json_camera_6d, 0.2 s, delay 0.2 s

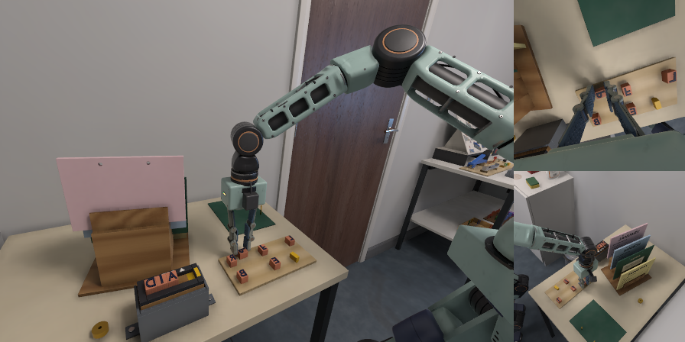R -42 191 614, -7 94 34, 89 -10 44, 23. Base. Camera 433, 7 -94 -35
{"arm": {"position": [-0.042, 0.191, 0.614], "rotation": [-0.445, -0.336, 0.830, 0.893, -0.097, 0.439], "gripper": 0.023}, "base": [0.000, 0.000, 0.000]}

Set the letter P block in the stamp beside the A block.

{"arm": {"position": [-0.041, 0.163, 0.594], "rotation": [-0.388, -0.353, 0.851, 0.919, -0.076, 0.387], "gripper": 0.000}, "base": [0.000, 0.000, 0.000]}
